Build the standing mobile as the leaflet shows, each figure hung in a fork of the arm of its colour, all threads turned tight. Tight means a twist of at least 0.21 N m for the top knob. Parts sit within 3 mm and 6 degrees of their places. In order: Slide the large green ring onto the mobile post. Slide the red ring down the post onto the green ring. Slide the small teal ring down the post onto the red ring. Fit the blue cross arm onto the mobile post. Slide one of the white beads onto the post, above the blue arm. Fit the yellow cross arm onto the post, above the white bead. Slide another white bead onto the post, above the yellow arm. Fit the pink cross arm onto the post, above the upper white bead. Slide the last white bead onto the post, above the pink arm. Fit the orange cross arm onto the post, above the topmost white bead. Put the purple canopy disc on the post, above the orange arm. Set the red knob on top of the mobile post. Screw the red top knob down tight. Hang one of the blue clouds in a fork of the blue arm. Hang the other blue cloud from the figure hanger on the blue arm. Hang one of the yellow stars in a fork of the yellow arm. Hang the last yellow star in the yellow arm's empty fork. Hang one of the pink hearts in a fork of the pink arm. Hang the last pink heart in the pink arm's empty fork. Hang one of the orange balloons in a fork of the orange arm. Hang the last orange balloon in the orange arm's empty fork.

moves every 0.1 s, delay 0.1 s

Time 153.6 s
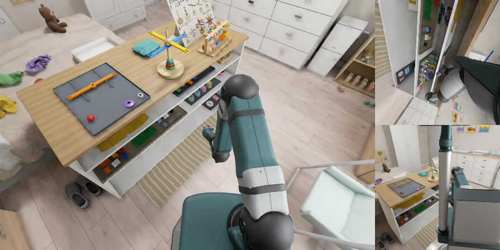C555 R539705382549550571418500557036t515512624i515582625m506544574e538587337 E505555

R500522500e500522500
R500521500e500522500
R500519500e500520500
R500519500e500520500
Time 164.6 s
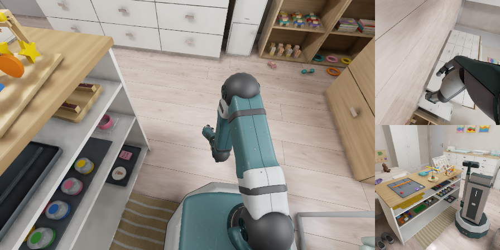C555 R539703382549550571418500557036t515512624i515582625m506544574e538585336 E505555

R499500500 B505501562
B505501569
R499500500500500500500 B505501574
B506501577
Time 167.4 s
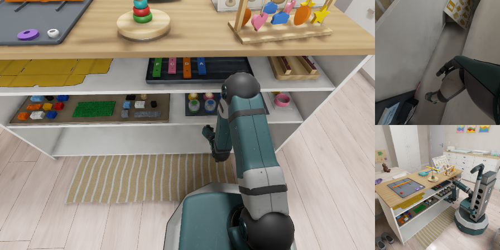C555 R539703382549550571418500557036t515512624i515582625m506544574e538585336 E505555

Rt500498500i500501500 B500500500
R500500501500502504500t500487500i500513500
R501500503500504508500t500478499i500522499
R501501505500506512500t500480499i500520499
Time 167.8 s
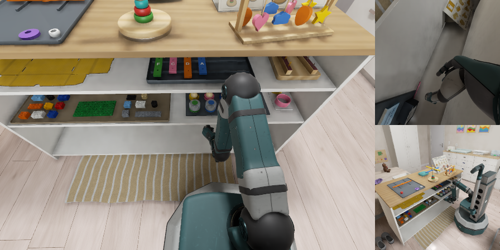C555 R539703382549551571418498557040t515509624i515585625m506544574e538585336 E505555

R501501506500508515500t500487498i500511498
R501501506500509518500i500503499
R502501506500509518500
R502502506500508517500t500499500
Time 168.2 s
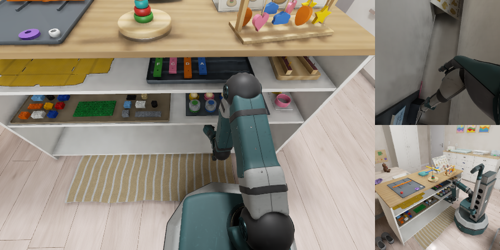C555 R540704384544561566426482565069t515489623i515602625m506544574e539585336 E505555

R502502506500508517500
R501502506500509518500
R502501506500509518500
R502502506500508518500
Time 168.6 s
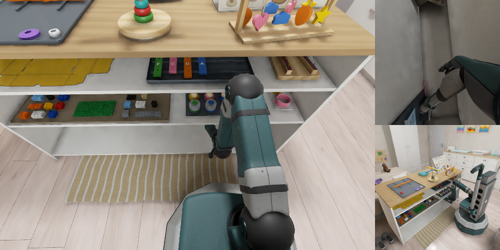C555 R540705387535571561441466574070t515488623i515602625m506544574e541587337 E505555

R502502506501508518500
R502502506501508518500
R502501506501508518500
R503502506501508518500
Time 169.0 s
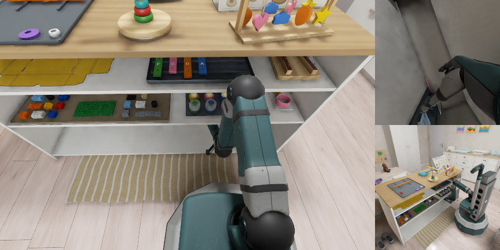C555 R540706389523578558461453579070t515488623i515602625m506544574e543589338 E505555

R503503506501508518500
R503502506501508518500
R502502506501507518500
R502502506501507518500
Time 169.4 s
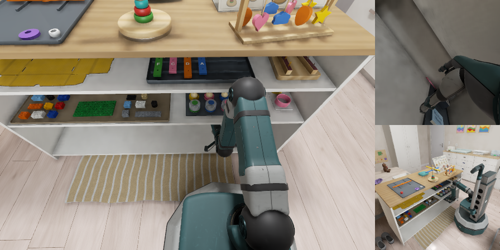C555 R541707391509582557484445582070t515488623i515602625m506544574e545591339 E505555

R503503505502507518500
R503503505502507518500
R503503505502507518500
R503503506502507518500
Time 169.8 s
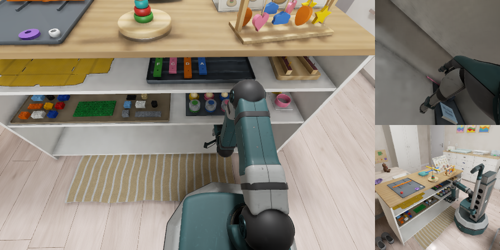C555 R541709394494581559507442581070t515488623i515602625m506544574e546594340 E505555

R503503505501507518500
R503503505501506519500
R503504505502506519500
R503504505502506518500
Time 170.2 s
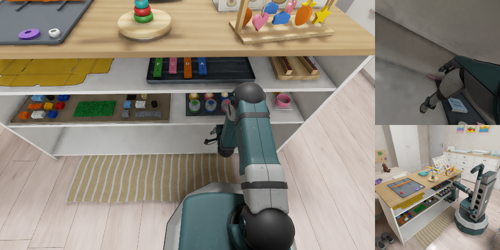C555 R542709396479576562530445578070t515488623i515602625m506544574e548598341 E505555

R503504506502506518500
R503504506502506519500
R502504505502506519500
R502504505502505519500
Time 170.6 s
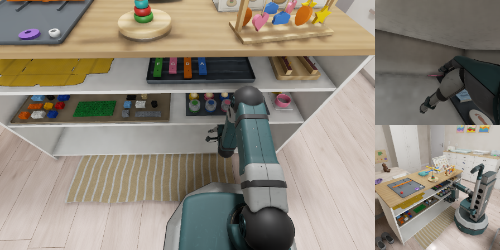C555 R542711399465566566550454573070t515488623i515602625m506544574e549603342 E505555

R502504505503505518500
R503504505503505518500
R503504505502505519500
R502504505502505519500
